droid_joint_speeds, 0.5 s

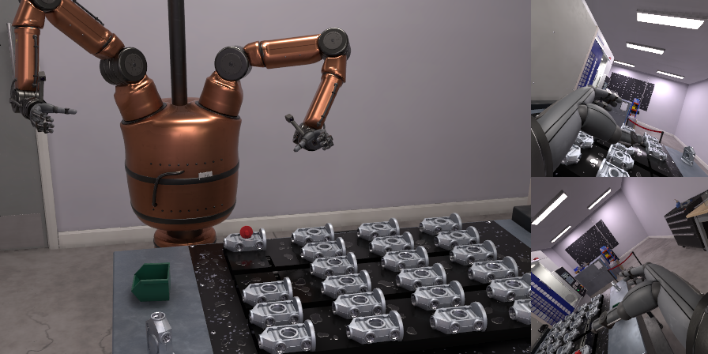R joints 53 23 -2 128 -81 -74 100, 410 -335 318, 51 86 -6, 86 -51 -3, 81, tips 13 -10 103, 18 89 104, 3 90 105, -11 90 102. L joints 70 55 26 125 -64 -78 39, 462 307 223, 77 -63 -10, -60 -66 -44, 66, tips 13 -2 105, 18 -79 106, 3 -82 105, -10 -81 102. Torso joints 308. Camera 2151 -170 747, -92 20 -33, 21 98 1

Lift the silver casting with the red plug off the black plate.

[0.00, 0.00, 0.00, 0.00, 0.00, 0.00, 0.00, 0.00, 0.000, 0.000, 0.000, 0.000, 0.000, 0.000, 0.000, 0.000, 0.000, 0.000, 0.000, 0.000, -0.43, -0.02, -0.08, -0.26, 0.10, 0.65, -0.01, 0.14, 0.000, 0.031, -0.002, 0.000, -0.017, -0.003, 0.000, -0.006, 0.000, 0.000, 0.000, 0.000, 0.000]
